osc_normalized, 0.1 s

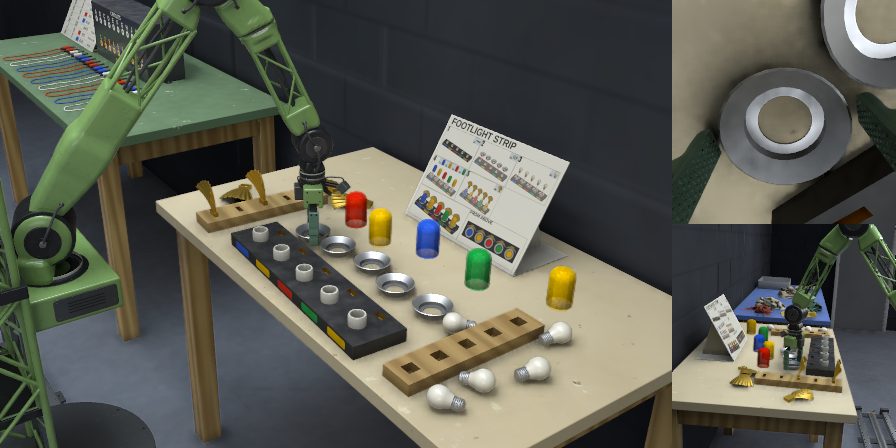R 666 -204 20, 0 0 -100, -50 -87 0, 104. Base. Camera -325 -1784 959, 50 74 -44, 83 -56 0

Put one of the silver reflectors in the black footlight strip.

[0.000, 0.000, 0.000, 0.000, 0.000, 0.000, -1.00, 0.000, 0.000, 0.000]
